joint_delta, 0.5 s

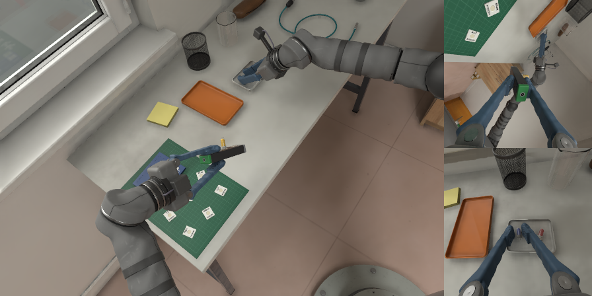R joints 65 -1 -62 34 -143 46 -5, 832 16 27, 63 32 -71, 44 -90 0, 17. L joints 26 47 -12 87 -97 94 33, 566 272 152, 23 -89 -39, 68 -14 72, 19. Camera 195 387 807, 50 -18 -85, -52 -84 -12

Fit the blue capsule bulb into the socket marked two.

R505484506463516484480483 L500500501500501500499481
